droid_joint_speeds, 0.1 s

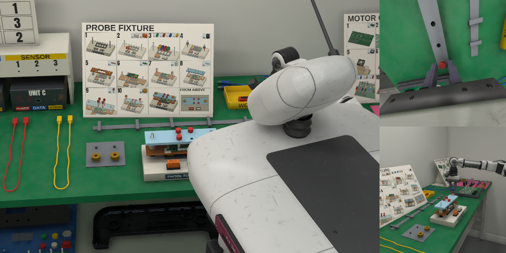R joints 78 98 -84 89 -82 96 -63, 707 -297 62, 0 0 -100, 97 -26 0, 26. Torso joints 506. Camera -642 568 1205, 74 -32 -60, -37 -93 3

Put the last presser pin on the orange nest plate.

[0.02, -0.03, -0.03, 0.02, -0.03, -0.03, 0.00, 0.76, 0.000]
